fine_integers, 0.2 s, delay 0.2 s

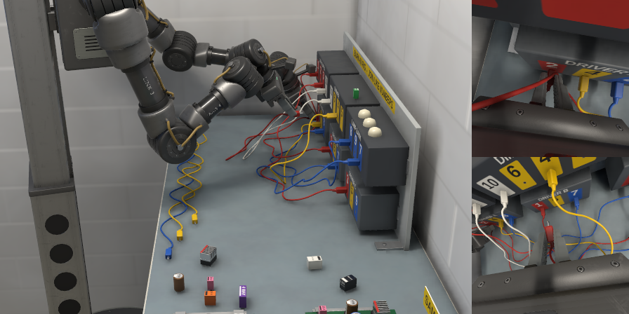R 532 -120 192, 60 7 -80, -19 -96 -22, 13. L 708 171 55, 57 -2 -82, -24 -96 -14, 13. Base. Camera -49 -1721 813, 23 88 -41, 96 -26 -2
53182,-12007,19155,-28123,3814,-9293,1290,70840,17077,5535,-29113,4205,-9150,1290,0,0,0

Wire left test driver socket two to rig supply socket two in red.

53554,-12091,18931,-28139,3819,-9232,0,70910,17026,5496,-29057,4282,-9573,3690,58,0,-19
